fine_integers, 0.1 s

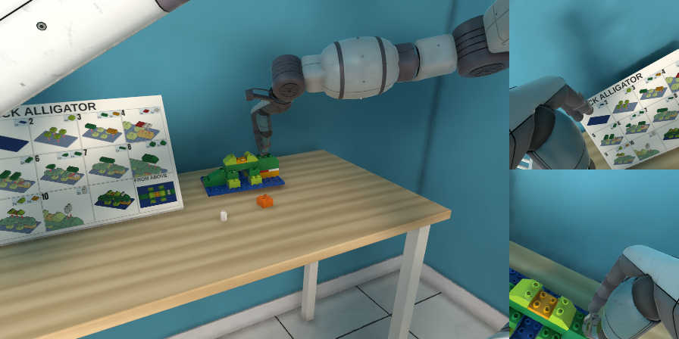R 743 -137 846, 4 -3 -100, 97 -25 4, 0, tips 22 44 153, 24 73 154, 9 55 79. L 637 451 1133, 0 0 -100, -100 0 0, 119, tips 21 14 152, 30 -130 154, 6 -130 154. Base. Camera -151 461 1199, 78 -50 -37, -53 -85 1
74309,-13713,84603,24490,18914,175,0,2158,4405,15269,2406,7302,15433,894,5529,7869,63706,45085,113267,-22216,22210,-18,11900,2140,1351,15194,2994,-12960,15360,581,-13012,15448,0,0,0

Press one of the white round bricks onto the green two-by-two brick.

74316,-13736,84546,24494,18910,177,0,2551,6414,14561,2741,5404,14679,893,5534,7864,63668,45072,113275,-22215,22209,-18,11900,2136,1350,15194,2995,-12959,15360,581,-13010,15448,4,-10,2
